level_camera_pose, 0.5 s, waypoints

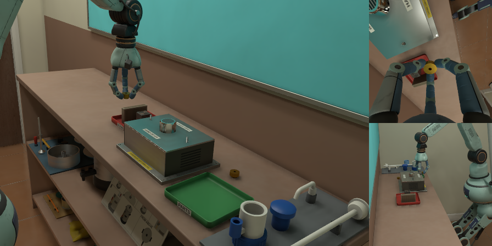R -166 334 1079, 0 100 0, -96 0 29, 20, tips 0 -19 146, 16 9 146, -15 9 146. Base. Camera 502, 2 36 93, 100 -6 0
R459583520500600500404500529020t500500500i500500500m500500500 B500500500

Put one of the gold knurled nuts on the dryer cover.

R479586516501600500414501449006t500513494i482490490m518490489
